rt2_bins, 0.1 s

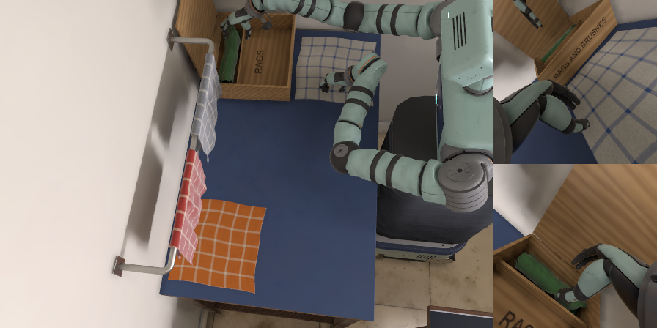R 710 -282 165, 10 9 -99, 99 0 10, 52, tips 13 7 104, 18 71 105, 4 72 105. L 385 -183 38, -1 -5 -100, -99 11 0, 30, tips 13 -18 104, 18 -61 105, 4 -60 105. Base. Camera 455 640 1364, 13 -37 -92, -99 -12 -9

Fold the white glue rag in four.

0 128 128 128 128 128 128 90 128 128 128 128 128 128 128 128 128 128 128 127 130 128 128 161 128 128 128 128 128 128 128 128 128 128 128 128
